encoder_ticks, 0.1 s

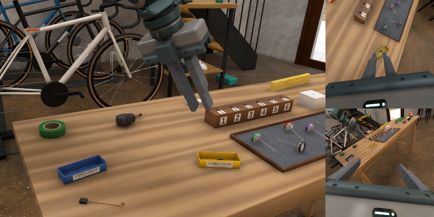R joints 57 16 -20 87 -89 88 -13, 686 -13 193, 4 92 -40, 90 -20 -38, 128. L joints -26 113 25 117 80 -65 -64, 582 517 137, 43 20 -88, 87 -33 36, 22. Torso joints 561. Camera 594 -106 388, -13 91 -40, 98 17 6
2698,2232,1820,3042,1034,3050,1895,128,1751,3334,2332,3374,2963,1305,1320,22,561

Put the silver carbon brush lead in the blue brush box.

2698,2231,1820,3042,1035,3050,1895,128,1653,3419,2360,3276,3072,1320,1365,22,561
